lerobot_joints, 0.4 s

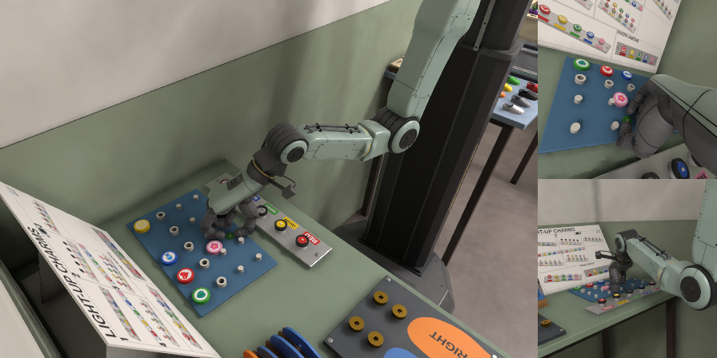R joints 18 7 102 -9 -70 24, 617 -182 826, 12 6 -99, 76 -64 5, 8, tips 22 37 129, 24 76 130, 8 52 89, -13 49 79. Torso joints 649. Camera 1038 282 1535, -58 -48 -65, -65 76 1
{"j1.pos": 18.0, "j2.pos": 7.4, "j3.pos": 102.3, "j4.pos": -9.4, "j5.pos": -70.2, "j6.pos": 24.4, "grip.pos": 7, "thumb_x.pos": 22.3, "thumb_y.pos": 36.8, "thumb_z.pos": 129.0, "index_x.pos": 23.7, "index_y.pos": 75.6, "index_z.pos": 130.3, "middle_x.pos": 7.8, "middle_y.pos": 52.2, "middle_z.pos": 89.3, "ring_x.pos": -13.2, "ring_y.pos": 48.5, "ring_z.pos": 79.4, "t1.pos": 648.8}

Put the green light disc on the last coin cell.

{"j1.pos": 18.0, "j2.pos": 7.4, "j3.pos": 101.6, "j4.pos": -9.5, "j5.pos": -69.3, "j6.pos": 24.6, "grip.pos": 3, "thumb_x.pos": 22.4, "thumb_y.pos": 37.5, "thumb_z.pos": 128.5, "index_x.pos": 23.8, "index_y.pos": 71.9, "index_z.pos": 129.8, "middle_x.pos": 8.0, "middle_y.pos": 52.1, "middle_z.pos": 89.5, "ring_x.pos": -13.2, "ring_y.pos": 48.5, "ring_z.pos": 79.5, "t1.pos": 648.8}
